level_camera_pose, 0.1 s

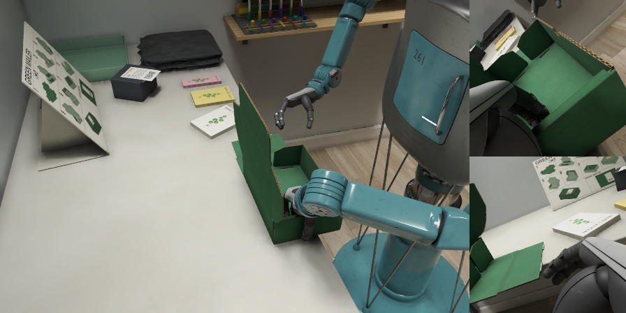R 177 706 1042, -8 43 -90, -100 -1 8, 67, tips 15 7 125, 21 87 125, 4 90 125. L 136 704 633, -1 100 -1, 32 -1 -95, 52, tips 15 -14 124, 21 -81 125, 4 -81 125. Base. Camera 722, -1 62 78, 100 1 0
R544676511492543410400499508067t500500500i500500500m500500500 L534676408499600499532499405052t500500500i500500500m500500500 B500500500

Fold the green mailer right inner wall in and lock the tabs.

R542686507493542410400500508067t500499500i500501500m501498500 L535680407502600495531494405051i500508500m500495502
